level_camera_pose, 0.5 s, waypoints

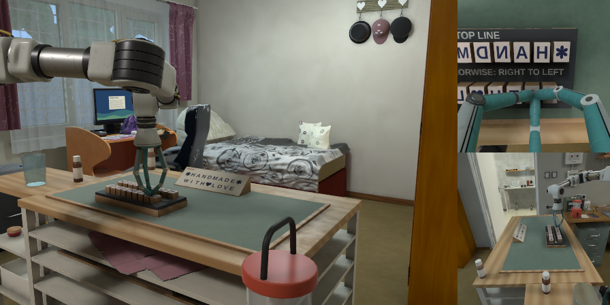R -250 325 1158, 0 100 1, 42 0 -91, 1, tips 0 -6 199, 7 5 199, -5 5 199. Base. Camera 398, 0 17 99, 100 0 0
R438581539500600501542500409001t500500500i500500500m500500500 B500500500

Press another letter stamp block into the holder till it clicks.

R436580540500600500542500409000t500497503i499499501m500498501
